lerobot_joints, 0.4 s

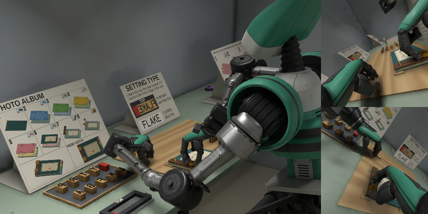R joints 99 16 -105 124 46 -97 120, 381 35 819, 2 0 -100, 99 -16 2, 18, tips 14 30 124, 24 62 125, 6 64 126, -10 43 56, -22 41 51. L joints 43 30 -29 82 101 -68 -60, 540 71 805, -4 -51 -86, -25 84 -49, 12, tips 15 -34 124, 21 -61 126, 4 -61 125, -12 -61 122, -28 -64 109. Torso joints 190. Base. Camera -425 1378 1522, 55 -78 -31, -82 -57 0
{"right_j1.pos": 98.6, "right_j2.pos": 16.2, "right_j3.pos": -105.0, "right_j4.pos": 124.2, "right_j5.pos": 46.1, "right_j6.pos": -97.1, "right_j7.pos": 119.9, "right_grip.pos": 19, "right_thumb_x.pos": 14.5, "right_thumb_y.pos": 29.6, "right_thumb_z.pos": 124.0, "right_index_x.pos": 24.1, "right_index_y.pos": 61.8, "right_index_z.pos": 125.3, "right_middle_x.pos": 5.7, "right_middle_y.pos": 64.4, "right_middle_z.pos": 125.5, "right_ring_x.pos": -9.7, "right_ring_y.pos": 42.5, "right_ring_z.pos": 56.0, "right_little_x.pos": -21.9, "right_little_y.pos": 41.5, "right_little_z.pos": 51.2, "left_j1.pos": 42.7, "left_j2.pos": 30.5, "left_j3.pos": -29.3, "left_j4.pos": 81.7, "left_j5.pos": 100.8, "left_j6.pos": -68.3, "left_j7.pos": -60.4, "left_grip.pos": 12, "left_thumb_x.pos": 15.3, "left_thumb_y.pos": -33.7, "left_thumb_z.pos": 123.8, "left_index_x.pos": 20.8, "left_index_y.pos": -60.5, "left_index_z.pos": 125.7, "left_middle_x.pos": 4.1, "left_middle_y.pos": -60.8, "left_middle_z.pos": 125.4, "left_ring_x.pos": -12.5, "left_ring_y.pos": -61.1, "left_ring_z.pos": 121.7, "left_little_x.pos": -27.7, "left_little_y.pos": -63.7, "left_little_z.pos": 109.3, "t1.pos": 190.5, "forward.pos": 0.0, "left.pos": 0.0, "turn_left.pos": 0.0}

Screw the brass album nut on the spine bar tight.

{"right_j1.pos": 105.4, "right_j2.pos": 30.7, "right_j3.pos": -111.3, "right_j4.pos": 130.9, "right_j5.pos": 40.7, "right_j6.pos": -64.4, "right_j7.pos": 84.7, "right_grip.pos": 27, "right_thumb_x.pos": 14.1, "right_thumb_y.pos": 25.1, "right_thumb_z.pos": 124.1, "right_index_x.pos": 24.1, "right_index_y.pos": 66.4, "right_index_z.pos": 125.3, "right_middle_x.pos": 5.6, "right_middle_y.pos": 69.5, "right_middle_z.pos": 125.6, "right_ring_x.pos": -9.9, "right_ring_y.pos": 42.0, "right_ring_z.pos": 56.6, "right_little_x.pos": -21.3, "right_little_y.pos": 40.8, "right_little_z.pos": 51.4, "left_j1.pos": 42.5, "left_j2.pos": 30.2, "left_j3.pos": -29.5, "left_j4.pos": 80.9, "left_j5.pos": 100.6, "left_j6.pos": -68.3, "left_j7.pos": -61.0, "left_grip.pos": 33, "left_thumb_x.pos": 11.3, "left_thumb_y.pos": -14.8, "left_thumb_z.pos": 126.9, "left_index_x.pos": 20.8, "left_index_y.pos": -60.7, "left_index_z.pos": 125.8, "left_middle_x.pos": 4.1, "left_middle_y.pos": -60.8, "left_middle_z.pos": 125.7, "left_ring_x.pos": -12.5, "left_ring_y.pos": -61.1, "left_ring_z.pos": 121.7, "left_little_x.pos": -27.7, "left_little_y.pos": -63.6, "left_little_z.pos": 109.3, "t1.pos": 189.3, "forward.pos": 0.0, "left.pos": 0.0, "turn_left.pos": 0.0}
